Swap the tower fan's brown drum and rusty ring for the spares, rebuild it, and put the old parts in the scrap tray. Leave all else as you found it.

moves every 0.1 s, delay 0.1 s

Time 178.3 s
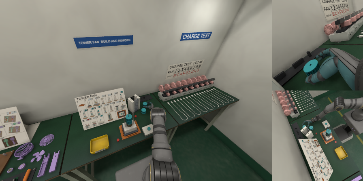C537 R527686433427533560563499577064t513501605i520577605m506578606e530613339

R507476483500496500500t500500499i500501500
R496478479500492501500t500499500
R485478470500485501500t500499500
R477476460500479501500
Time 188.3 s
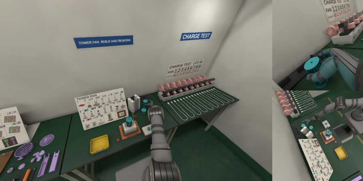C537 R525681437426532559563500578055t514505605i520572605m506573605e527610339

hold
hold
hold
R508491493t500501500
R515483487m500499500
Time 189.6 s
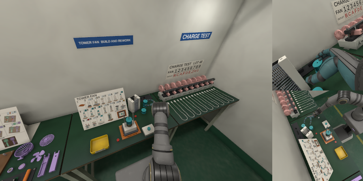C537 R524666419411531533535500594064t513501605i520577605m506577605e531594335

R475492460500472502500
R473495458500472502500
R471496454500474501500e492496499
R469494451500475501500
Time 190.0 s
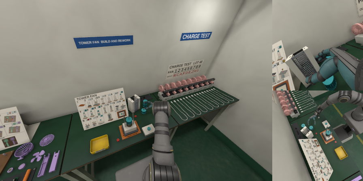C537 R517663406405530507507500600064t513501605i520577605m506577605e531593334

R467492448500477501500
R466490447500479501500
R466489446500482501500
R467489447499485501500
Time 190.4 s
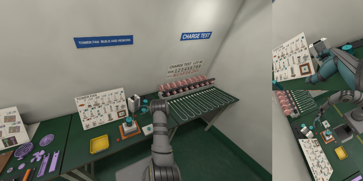C537 R504660385407529479478500598064t513501605i520577605m506577605e526586332

R473491456499488501500
R480493467500491501500
R488496480
R493498490500497500500e494497498
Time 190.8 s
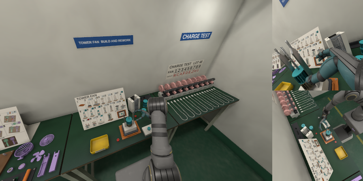C537 R496657371409528468466500594064t513501605i520577605m506577605e523581329

Re495499500
hold
hold
hold
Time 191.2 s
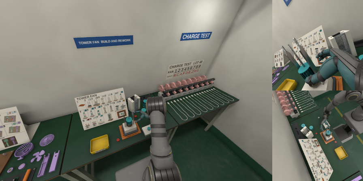C537 R494657368410528465464500593064t513501605i520577605m506577605e521580328

hold
R492502497
R483505494
R479506492
R480506493
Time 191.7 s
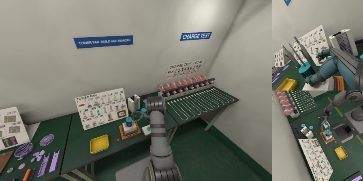C537 R492658368410528465464500593064t513501605i520577605m506577605e521580328

R483505494
R485504495
R490503496
R495501498
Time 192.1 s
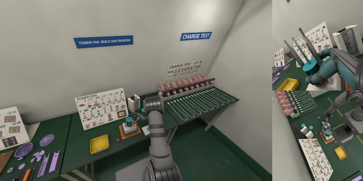C537 R485660365410528465464500593064t513501605i520577605m506577605e518580328

hold
hold
Rt500503500i500497500m500497500
Rt500505500i500495500m500495500
Ri500495500m500495500
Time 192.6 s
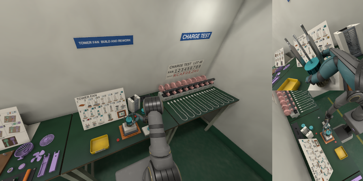C537 R484660365410528465464500593059t513503605i520575605m506575605e518580328

Rt500505500i500495500m500495500
Rt500505500i500495500m500495500
Ri500495500m500495500
Rt500504500i500495500m500495500
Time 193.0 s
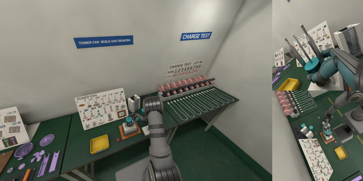C537 R484660365410528465464500593048t513508605i520569605m506569605e518580328

Rt500499500i500495500m500495500
Rt500503500i500499500m500499500
Rt500509500i499498500m500498499
Rt501514499i499497500m500497499
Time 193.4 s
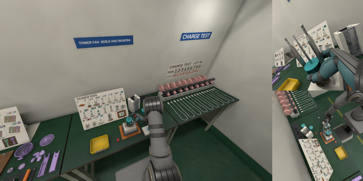C537 R484660365410528465464500593047t513508605i520567605m506567606e518580328

hold
R500499500i500494499m500494499
R500492500t500511499i500493499
R500482500
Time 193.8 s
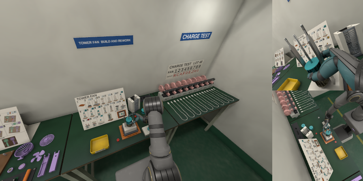C537 R484660365410528465464500593045t513510605i520567605m506567605e518579328

R500468500
R500458500
R500451500
R500449500
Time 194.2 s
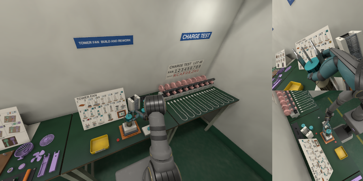C537 R484647365410528466464500593045t513510605i520567605m506567605e518570320

R500448500
R500449500
R501454501
R502461502500501501500
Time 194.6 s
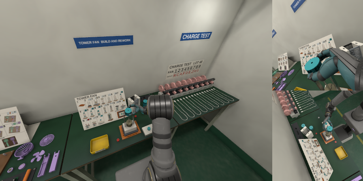C537 R484629365410528466464500593045t513510605i520567605m506567605e520560308

R506472509500504501500
R511483519500508500500
R520494534500514500500
R527503545500519500500e498508514
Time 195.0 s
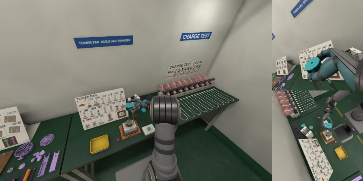C537 R487622369408528471470500595045t513510605i520567605m506567605e521558304

R531512551500522501500
R531519553500523500500
R531523553500524500500
R530525553500524500500
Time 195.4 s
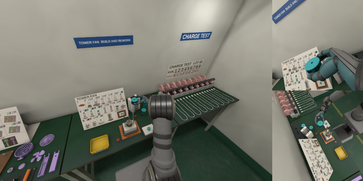C537 R497626387404528494494500600045t513510605i520567605m506567605e520562310

R530525552500524500500
R530524552500524500500
R531522553500524500500
R530520553500524500500
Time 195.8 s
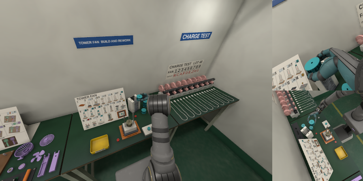C537 R507634406406527521522500598045t513510605i520567605m506567605e521569319

R529521551500523500500t502512499m499494499
R527525547500522499500
R523536542500519499500
R520546536500517500500
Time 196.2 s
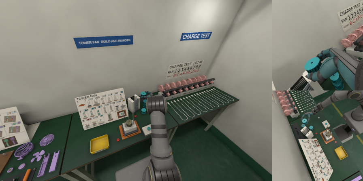C537 R518643426416528546548500588045t514510605i520567605m505567605e521580328

R517554531500515500500
R515556526500514500500
R510549519500510500500
R506539511t500512499
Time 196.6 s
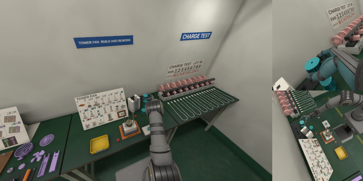C537 R524661436424527559561501579045t514510605i520567605m505567605e522596336

R503524505
R501512501
R500504500
hold
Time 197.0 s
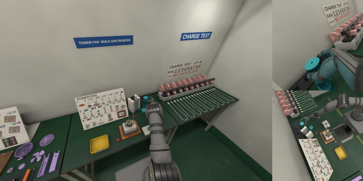C537 R525668437425527560563501578045t513509605i520567605m505567605e523601338

hold
hold
R500500500
Rt499512499
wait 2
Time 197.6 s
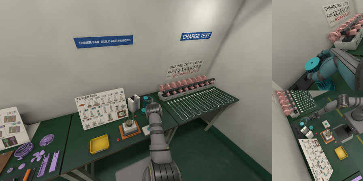C537 R525668437425527560563501578045t512509605i520567605m505567605e523602338

R501503501500500497500
R502506502499500495500
R502509503
R502508502
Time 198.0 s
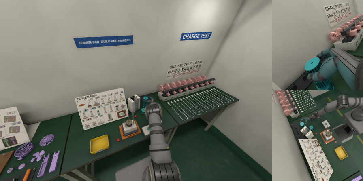C537 R525670438426531560563499578045t512509605i520567605m505567605e523603338

R501506501
R501503500
hold
hold
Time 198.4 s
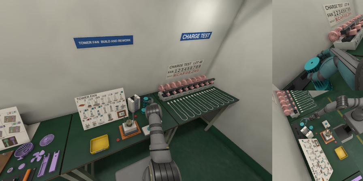C537 R525671438426531560563498578045t513509605i520567605m505567605e523604338

Rt500509499i499496500m500496499
Rt500503500i500499500m500499500
Rt500499500i500501500m500501500
Rt499499500i500501500m500501500
Rt499498500i500502500m500502500
Rt499498500i500502500m500502500
Rt500495500i500506500m500506500
Rt500492500i500509500m500509500
Rt500494500
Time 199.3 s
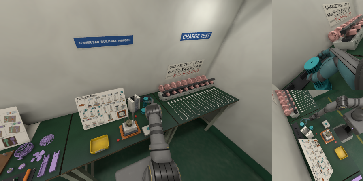C537 R525671438426531560563499578053t513506605i520571605m505571605e523604338

hold
hold
hold
R507492494t500501500i500499500m500499500
R515484487t500503500m500498500
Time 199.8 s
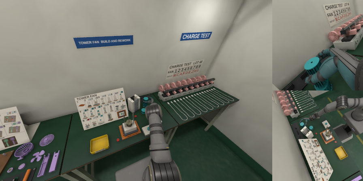C537 R526671438426531560563498578066t513500605i520578605m505578605e523604338

R518480478500499500500t500501500m500499500
R515482471500496500500t500502500i499498500m500498500e502475493
R506488461500491500500t500499500i499500500m500501500e501478493
R497494452500487500500i500501500
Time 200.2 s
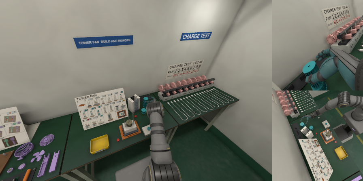C537 R531665430425531558561498579062t513502605i520577605m505576605e524595336

R490499445500483501500t500499500
R487500441500481501500
R484501440500479501500
R482501440500478501500
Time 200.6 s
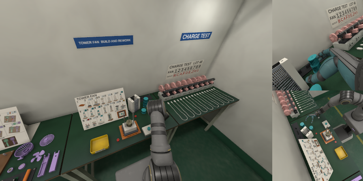C537 R528665411415531544545498589064t513501605i520578605m505578605e525589333

R478502442500477502500
R475501444500476502500
R470501448500474502500
R467501452499473501500e491502501
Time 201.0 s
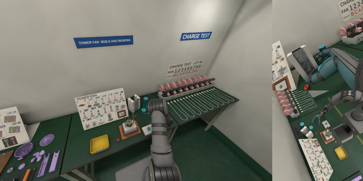C537 R521665392408530523524499597064t513501605i520578605m505578605e525588333

R462502459499473501500
R458502465499474501500
R457502473499474501500
R461501479499475501500
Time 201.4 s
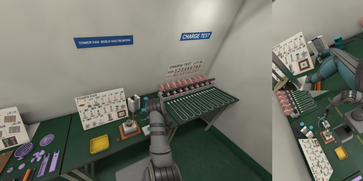C537 R506666375405529491490500600064t513501605i520578605m505578605e520588333

R468501486500479501500
R476501491500484501500
R485500495
R492500497500495500500
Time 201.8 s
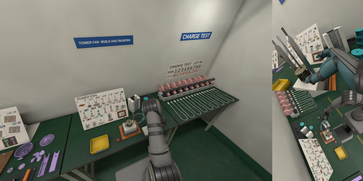C537 R496666369409528468467500594064t513501605i520578605m505578605e517589333

hold
hold
hold
hold
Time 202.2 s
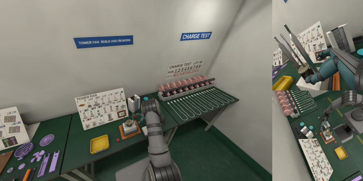C537 R494666369410528466464500593064t513501605i520578605m505578605e516589333

hold
R492503497e493500499
R484505494e489501499
R479506492499500500500
R480505493
R483505493
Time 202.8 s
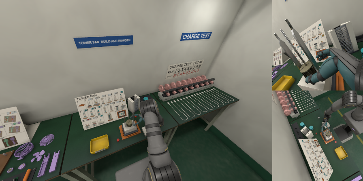C537 R489668367410528466464500593064t513501605i520578605m505578605e513589333

R485504494
R490503496
hold
hold
